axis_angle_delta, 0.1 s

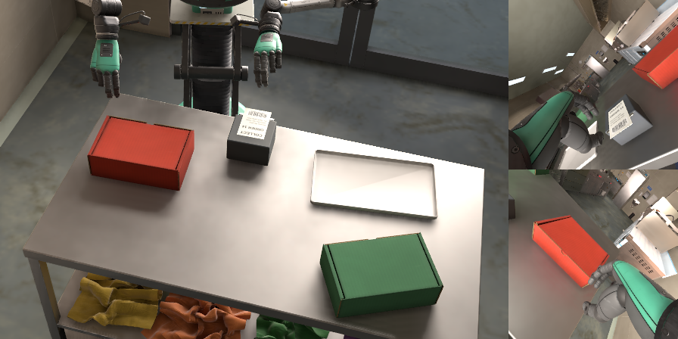R 561 -262 131, 1 1 -100, 100 0 1, 34, tips 15 23 124, 23 72 126, 6 72 125, -10 40 66, -22 39 60. L 547 153 155, 56 8 -82, -82 20 -54, 31, tips 15 -24 124, 24 -70 125, 6 -70 125, -10 -40 66, -21 -39 60. Base. Camera 2115 25 1474, -68 5 -73, 2 100 5

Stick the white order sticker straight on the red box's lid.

right position: 0.4 0.0 -0.2; rotation: 0.20 0.98 0.05 0.3; gripper: 3.4; thumb: 0.0 0.0 0.0; index: 0.0 0.0 -0.1; middle: 0.0 0.0 -0.1; ring: 0.0 0.0 0.0; little: 0.0 0.0 -0.1
left position: 0.4 0.0 -0.3; rotation: 0.12 0.99 0.10 0.3; thumb: 0.0 0.0 0.0; index: 0.0 0.0 0.0; middle: 0.0 0.0 0.0; little: 0.0 0.0 0.0
base: 0.1 -0.1 0.0
